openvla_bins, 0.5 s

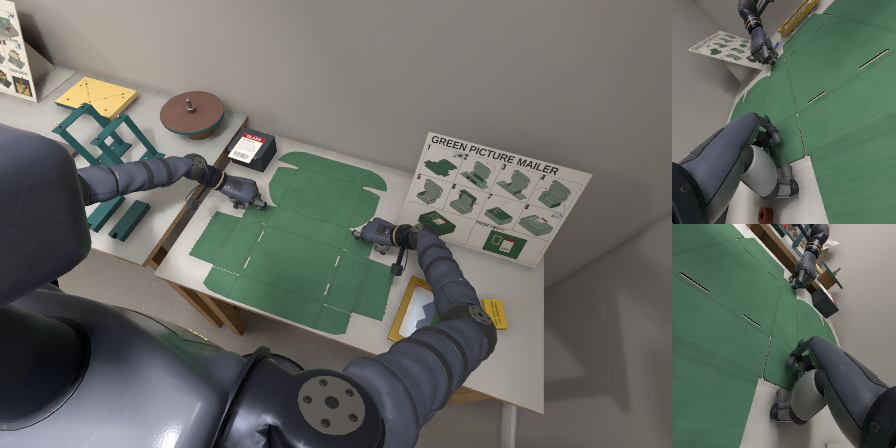R 98 66 1005, -11 37 92, -86 -50 10, 21, tips 16 22 105, 17 72 107, 6 44 74, -10 40 66, -21 39 59. L -267 -47 1055, 10 44 89, -98 -8 15, 21, tips 17 -22 105, 17 -73 108, 6 -44 74, -10 -40 66, -21 -39 60. Base. Camera 885, 4 -52 -85

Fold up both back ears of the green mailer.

126 122 127 128 128 128 61 129 127 129 128 128 128 128 128 128 128 128 128 128 128 128 140 126 125 128 128 128 61 128 129 129 128 128 128 128 128 128 128 128 128 128 128 128 128 128 128
